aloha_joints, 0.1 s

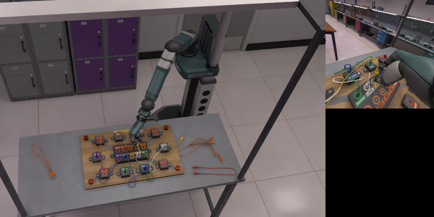R joints -50 59 74 -5 34, 529 607 137, -5 46 -88, 91 38 15, 2, tips 14 34 124, 16 58 125, 7 45 65. Torso joints 744. Base. Camera 830 1697 1846, -23 -60 -77, -96 25 10
[-0.872, 1.024, 1.293, -0.079, 0.599, 0.02, 0.014, 0.034, 0.124, 0.016, 0.058, 0.125, 0.007, 0.045, 0.065, 0.744, 0.000, 0.000, 0.000]

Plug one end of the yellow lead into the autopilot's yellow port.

[-0.857, 1.081, 1.200, -0.031, 0.753, 0.00, 0.014, 0.041, 0.122, 0.016, 0.053, 0.124, 0.007, 0.045, 0.065, 0.744, 0.000, 0.000, 0.000]
